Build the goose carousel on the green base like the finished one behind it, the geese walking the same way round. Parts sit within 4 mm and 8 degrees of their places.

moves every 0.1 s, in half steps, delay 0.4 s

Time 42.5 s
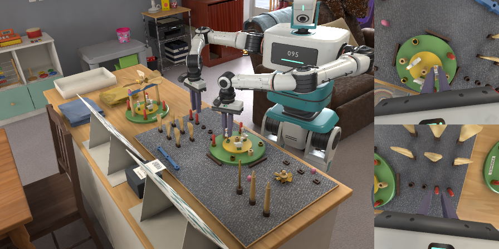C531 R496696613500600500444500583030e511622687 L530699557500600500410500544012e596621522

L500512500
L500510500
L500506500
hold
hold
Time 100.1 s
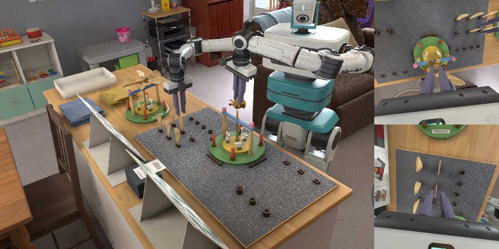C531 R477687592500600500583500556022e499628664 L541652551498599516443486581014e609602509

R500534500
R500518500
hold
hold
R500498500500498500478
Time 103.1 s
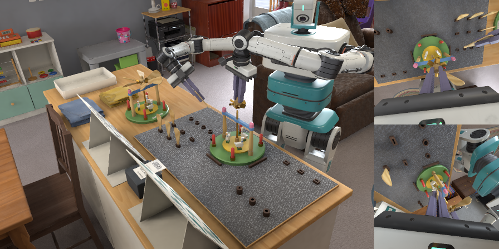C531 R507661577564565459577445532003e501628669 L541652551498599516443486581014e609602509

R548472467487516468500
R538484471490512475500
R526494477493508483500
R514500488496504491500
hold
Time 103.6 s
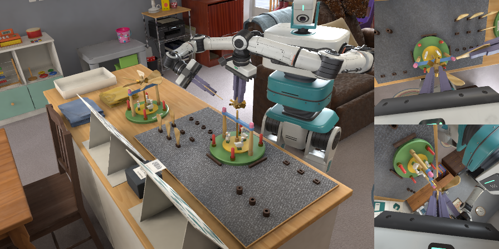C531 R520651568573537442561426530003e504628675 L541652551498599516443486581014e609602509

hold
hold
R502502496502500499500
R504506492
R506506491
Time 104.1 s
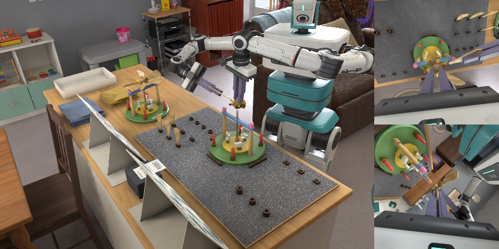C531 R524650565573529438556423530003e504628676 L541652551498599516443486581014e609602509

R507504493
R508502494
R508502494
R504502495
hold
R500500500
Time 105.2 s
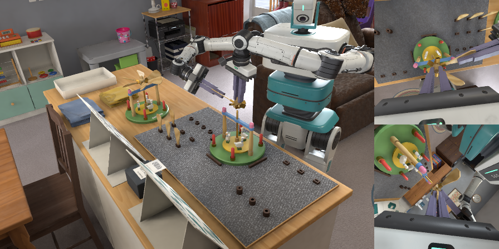C531 R526652563574529439555422530003e503630674 L541652551498599516443486581014e609602509

hold
hold
hold
hold
R497498502
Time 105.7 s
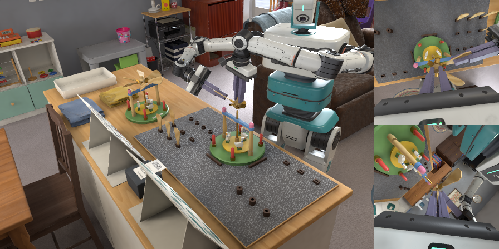C531 R529653561573529439555422530003e503631673 L541652551498599515443486581014e609602509

R481492515
R461484532
R446478548
R437478556501498502506
R439486552506492513500
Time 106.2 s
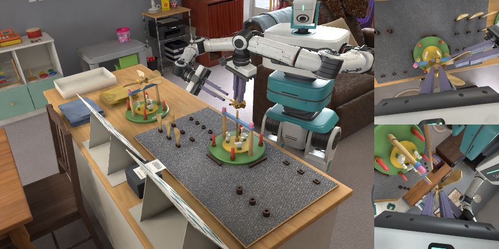C531 R528652561574529439555422530016e503631673 L541652551497599516443486581014e609602509

R447500547511486526500 L500500500500502500500
R449514543513484532500 L502500499498516501500
R449522543513484532500 L500500500497530502500
R451530542513484532500e489492481 L500498500495534503500
R450534540514484534500 L500498500495536503500
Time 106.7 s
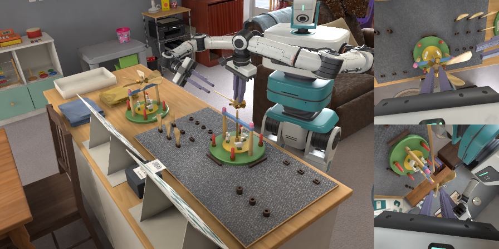C531 R513648574573536442560425529022e504627677 L541652551498599516444486581014e609602508

R451536539514484534500 L501500502495536503500
R453540538513484532500 L501500502495534503500
R451540539511484534500 L500500500495534503500
R452542536512484535500 L500500500495536503500
R452542536514484534500 L502500499495536503500
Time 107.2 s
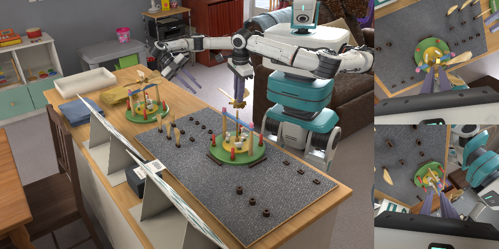C531 R498655586565564459576443532022e502626671 L541652551499599512470488595014e607602510

R452542536514484534500 L500500500496536505500
R452544536513484532500 L500500500496534505500
R454544535513486532500 L500500500495534503500
R452544533513486532500 L500498500497536502500
R452542533514484534500 L500498500497532502500
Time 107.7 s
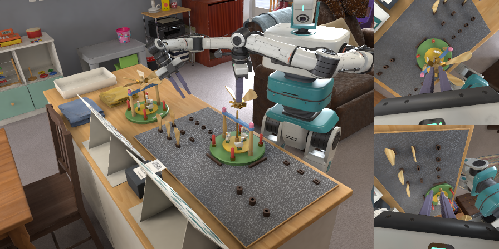C531 R485667596545586476585466539022e500626669 L541652551499600508504492600014e606602511

R452544533514484534500 L500500500497520502500
R456544531513486532500 L500500500
R469538522508488526500
R481528511505490518500
R492516506504496509500
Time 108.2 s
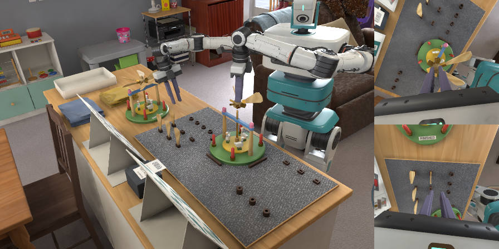C531 R471679606518598493586488550022e501626671 L541652551498600505535496594014e606602511

hold
R500500500500500500500
hold
R500504500
R500528500
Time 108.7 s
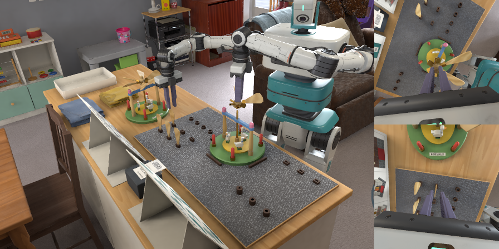C531 R465687610500600500583500556022e503626674 L541652551498600504536497593014e606602511

R500556500
R499568498
R499564498
R500550500
R501534502
R500516500
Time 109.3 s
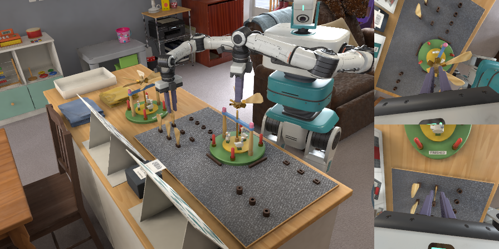C531 R465695610501600500583499556022e503627674 L541652551498600504536497593014e606602511

hold
hold
R501498502498500501478
hold
R498500501500500500500
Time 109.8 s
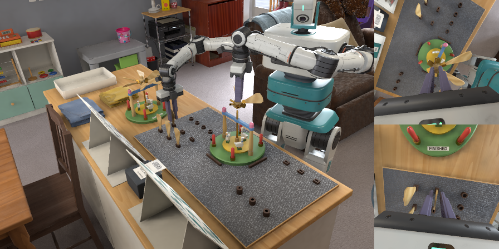C531 R465705610501600500583499556022e503629674 L541652551498600504536497593014e606602511

hold
hold
hold
R500496500
R500472500
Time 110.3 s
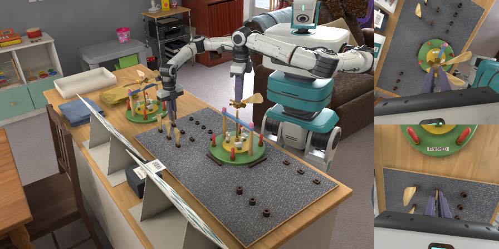C531 R465705610500600499583500556003e503629674 L541652551498600504536497593014e606602511

R503446498499502498500
R521438485495506486500
R541440471491510472500
R550446463489514466500
R552450459489514466500
R555450459489514466500e489494481
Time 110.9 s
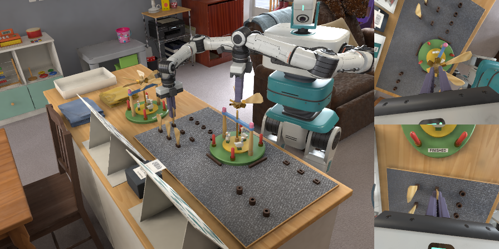C531 R466697609502600498583499555003e503628674 L541652551498600504536497593014e606602511

R555448459489514466500
R553446458489514466500
R553448458489514466500
R552448459489514466500
R553448458487514468500
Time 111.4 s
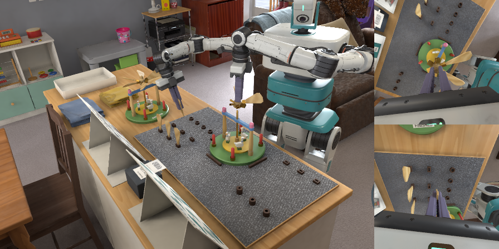C531 R478683600529595488586480546003e501627670 L541652551498600504536497593014e606602511

R553448458487514468500
R553450458488514465500
R554452455488514465500
R556454454489514466500
R556456454487514468500
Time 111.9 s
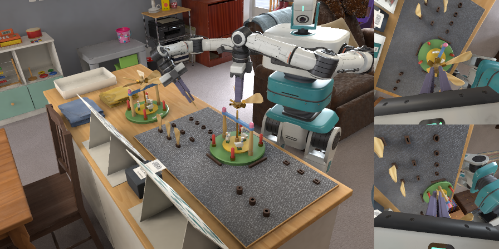C531 R493669588554580473582457538003e500627667 L541652551498600504536497593014e606602512

R557460453487514468500
R559470452489514466500
R557478453489514466500
R546488461489512474500
R530498474492508481500
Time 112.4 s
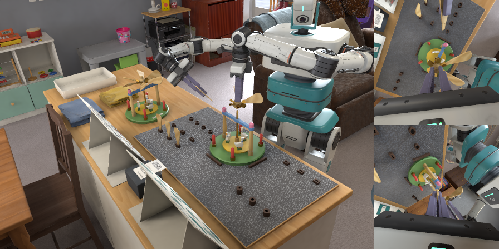C531 R510654575572552455568435533003e501629669 L541652551498600504536497593014e606602512

R515500487496504491500
R505500497
hold
hold
R505504494
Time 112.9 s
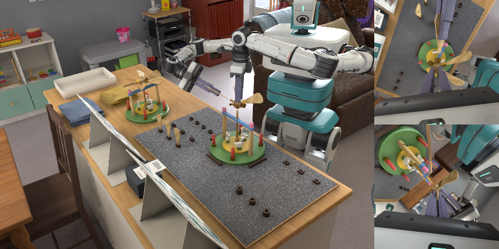C531 R523650565577530444554423533003e502632671 L541652551498600504536497593014e606602512

R510506490
R513506491501502502500
R512506489
hold
hold
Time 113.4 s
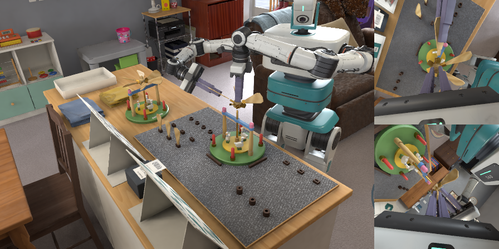C531 R524650564577529444553422533003e502632671 L541652551498600504536497593014e606602512

R500500500
hold
R502500499
R510504493
R518508487500500500513
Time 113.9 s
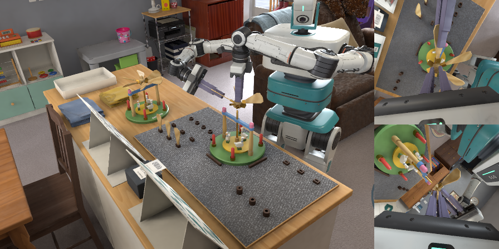C531 R526651562577530443554422532003e502632670 L541652551498600504536497593014e606602512

R513506491
R505502497
hold
R497498502
R481492515
R460484530
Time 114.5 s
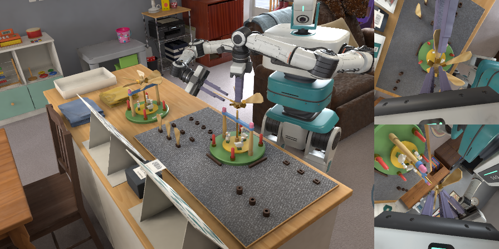C531 R529653560577530443554422532016e502633670 L541652551498600504536497593014e606602512

R442478543
R432476550500498503506
R437486539505492514500
R447500522511488526500e484492467 L500500500500502500500
R451514507513486532500e481492455 L499500498498516501500
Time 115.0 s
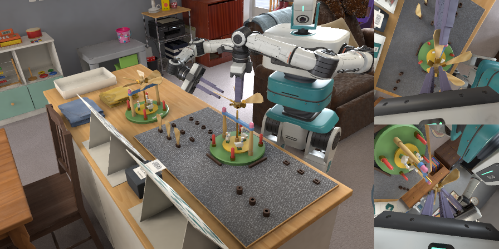C531 R523650565577530443554422532016e502632671 L541652551498600504536497593014e606602512

R453526499511484534500 L500500500497530502500
R455534495511484534500 L501500502495534503500
R455538492511486534500 L500500500494534502500
R457540491511488534500 L499498498496534501500
R459540490513486532500 L500500500497536502500
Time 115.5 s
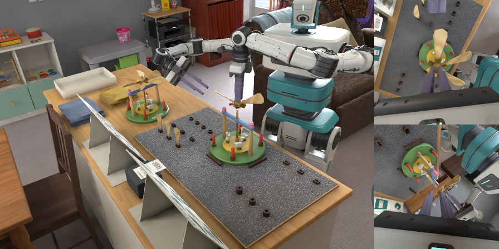C531 R506650572573548453566432533022e500629666 L541652551497600504544498590014e606602511

R460542489514486534500 L500500500495536503500
R462542488512486535500 L500500500495534503500
R461542490511486534500 L500498500495534503500
R461542490511486534500 L500500500495536503500
R462544488511486534500 L500500500497536502500
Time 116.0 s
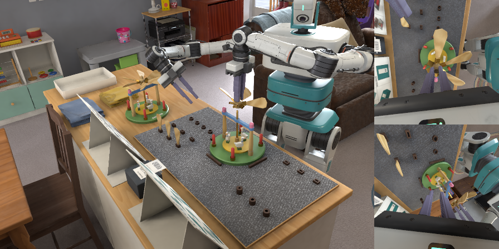C531 R493662569557576471580454537022e495628649 L541652551495600500574504567014e606602512

R462542488511486534500 L500500500497534502500
R461542490511488534500 L500500500495534503500
R461542490511486534500 L498500501494532502500
R463542489511486534500 L498498501497520500500
R464540491510488532500 L500500500500506500500
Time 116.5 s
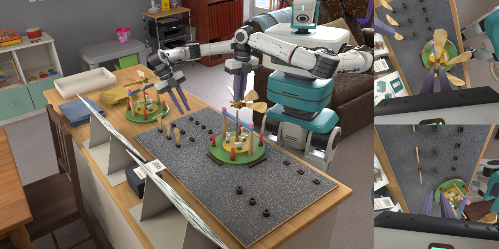C531 R483672566536592485586474545022e495627641 L541652551492600498591508541014e606602511

R475534496508490526500
R487526499507492520500
R496516501
hold
R500500500500500500500
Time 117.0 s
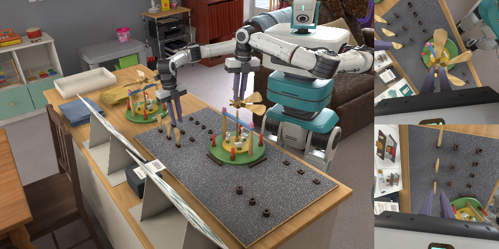C531 R473684563507600498584496554022e495627635 L541652551490599497597510523014e607602511

hold
R500504500
R498528501
R497554502
R498566501
R500564500
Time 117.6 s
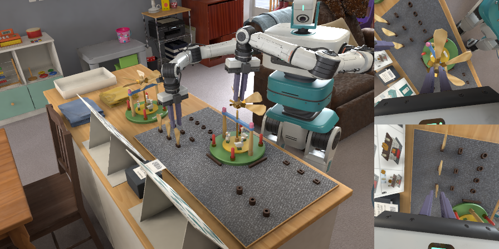C531 R472687563500600500583500556022e495628635 L541652551490599497597510523014e607603510

R500550500
R500534500
R502516499
hold
R500500500
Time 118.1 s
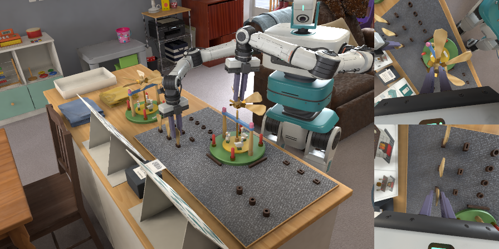C531 R472702564500600500583500556022e496634635 L541652551490599497597510523014e607603510

R500500500500500500478
hold
hold
hold
R500494500
R500470500
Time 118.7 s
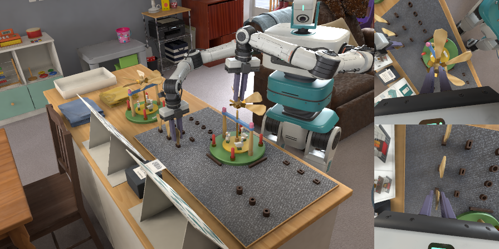C531 R472705564500600500583500556022e496635635 L541652551490599497597510523014e607603510

R503446500499500498500
R516440501495504486500
R531446503493510473500
R539450504491514467500
R544450503490514465500
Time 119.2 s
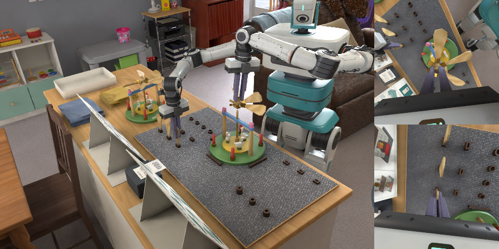C531 R472700563500600500583500556003e496634635 L541652551490599497597510523014e607603510

R545450505490512465500
R545450505490512465500
R545450505490512465500
R542450505490512465500
R542450505490512465500
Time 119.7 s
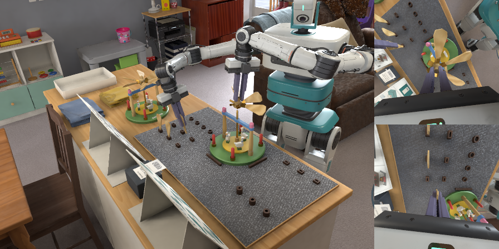C531 R483684565529595490586479547003e495631639 L541652551490599497597510523014e607603510

R544450503490512465500
R546448502489514466500e502500530
R547448504489514466500e504500537
R547450504490512465500e506502537
R549452500490512465500e507506534
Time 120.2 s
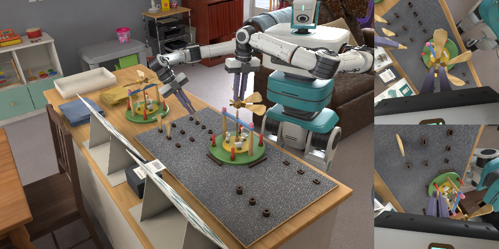C531 R494671566554581478581458541003e495631643 L541652551490599497597510523014e607603510

R549456497490512465500
R554460497489512466500
R556468493489512466500
R555476488490512468500 L500498500
R544488486493510473500
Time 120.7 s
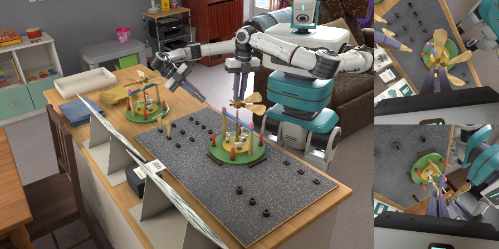C531 R509656566574555462567435536003e497632655 L541652551490599497597510523014e607602510

R531496488493508480500
R514500492496504491500
R503500498 L500500500
hold
hold
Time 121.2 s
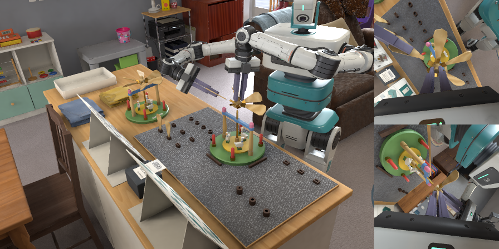C531 R521650564581532451552422535003e500634664 L541652551490599497597510523014e607602510

R505502497
R509504491497500500500
R512506489
R513504491
R509504496
hold
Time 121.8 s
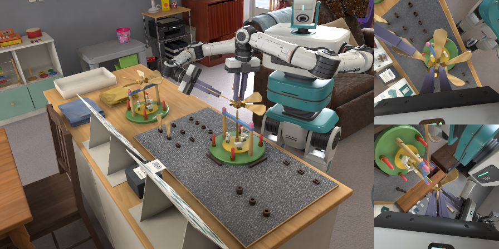C531 R523650563581529450550421536003e500635665 L541652551490599497597510523014e607602510

R500500500
hold
R502500499
R510504493
R519506489500500500513
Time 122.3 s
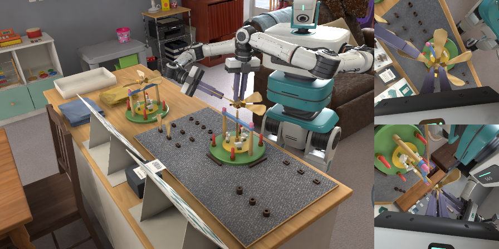C531 R525651561581528449550422537003e500636664 L541652551490599497597510523014e607602510

R514504492
R505502497
hold
hold
hold
R497498502
